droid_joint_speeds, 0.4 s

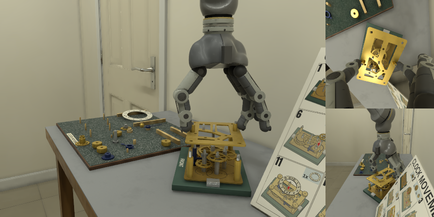R joints -33 49 -43 101 28 55 -24, 620 0 115, 1 -3 -100, 93 -37 2, 96, tips 0 -63 176, 30 108 170, 0 56 178, -30 94 176. Torso joints 877. Base. Camera 267 -438 267, 45 86 -22, 89 -46 1

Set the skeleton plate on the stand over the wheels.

[0.04, 0.06, 0.05, -0.01, 0.07, -0.07, -0.01, 0.47, 0.000, 0.000, 0.000, 0.000, 0.000, 0.000, 0.000, 0.000, 0.000, 0.000, 0.000, 0.000, 0.000, 0.000, 0.000, 0.000]
